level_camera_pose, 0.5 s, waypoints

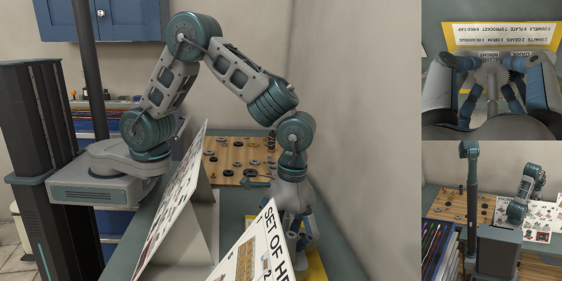R 173 426 484, 1 100 0, 78 -1 62, 57, tips 0 -38 157, 39 0 157, 0 39 157, -38 0 157. Base. Camera 1292, 0 36 93, 100 0 0
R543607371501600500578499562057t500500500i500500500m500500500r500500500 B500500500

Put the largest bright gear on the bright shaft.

R543596374500600500578500562066t500496500i504500500m500504500r496500500
